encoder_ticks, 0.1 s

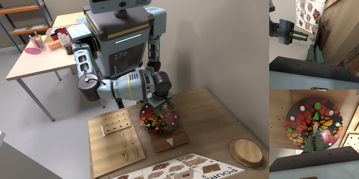R joints 102 17 -84 83 -97 92 -120, 520 -52 80, -4 1 -100, 9 -100 -2, 12. L joints 24 4 -64 104 -80 -61 -13, 413 -47 34, 100 -8 0, 0 -1 -100, 6. Torso joints 447. Base. Camera 873 -361 685, -65 33 -69, 51 85 -8
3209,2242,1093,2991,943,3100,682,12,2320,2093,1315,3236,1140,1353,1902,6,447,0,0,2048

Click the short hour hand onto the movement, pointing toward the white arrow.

3206,2241,1091,2989,941,3096,679,0,2319,2093,1316,3236,1144,1353,1903,0,447,0,0,2048
